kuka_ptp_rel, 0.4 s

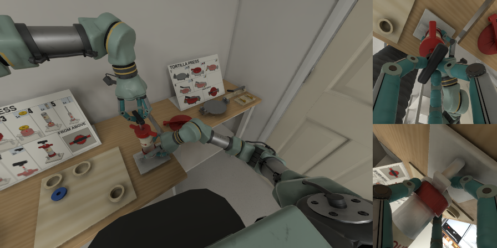R joints 40 33 -50 112 -137 68 33, 502 -11 53, 32 72 -61, -92 8 -38, 61, tips 0 -33 146, 31 18 147, -37 28 148. L joints 116 9 -104 82 -95 102 22, 502 -3 264, -1 0 -100, 97 -24 -1, 14, tips 0 13 143, 19 -10 145, -10 -3 143. Torso joints 343. Base. Camera 102 -30 574, 68 -25 -69, -35 -94 0

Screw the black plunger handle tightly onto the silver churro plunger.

R: GRIP(45.8)
L: PTP_REL {A1 0.59, A2 0.08, A3 -0.68, A4 0.84, A5 0.77, A6 -0.78, A7 -37.58}
L: GRIP(0.0)
L: SET_middle({middle_x -0.1, middle_y -1.1, middle_z -0.2})
